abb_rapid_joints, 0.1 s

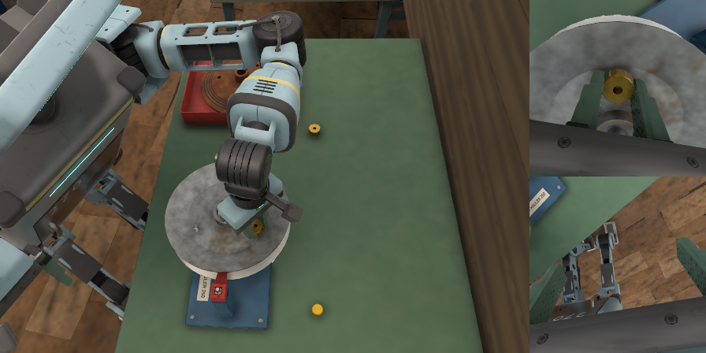R joints 20 136 45 115 -37 91 -131, 354 -247 354, 0 0 -100, 0 -100 0, 110. L joints 129 26 -87 102 -81 94 60, 480 79 152, 0 0 -100, -29 -96 0, 27. Torso joints 354. Base. Camera 712 -210 882, -31 45 -84, 87 49 -6
T_ROB_R: MoveAbsJ [20.5,136.2,45.0,115.0,-37.4,91.2,-130.9], vmax, fine, tool0;
T_ROB_R: g_MoveTo 110.0;
T_ROB_L: MoveAbsJ [129.1,25.9,-87.3,102.5,-81.4,94.4,60.5], vmax, fine, tool0;
T_ROB_L: g_MoveTo 27.1;
Set_torso [353.9];
Set_base [0.0,0.0,0.0];

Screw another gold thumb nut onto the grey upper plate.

T_ROB_R: MoveAbsJ [20.6,136.3,45.0,114.9,-37.4,91.3,-131.0], vmax, fine, tool0;
T_ROB_L: MoveAbsJ [127.7,25.9,-85.8,102.6,-82.4,95.5,32.3], vmax, fine, tool0;
T_ROB_L: g_MoveTo 0.7;
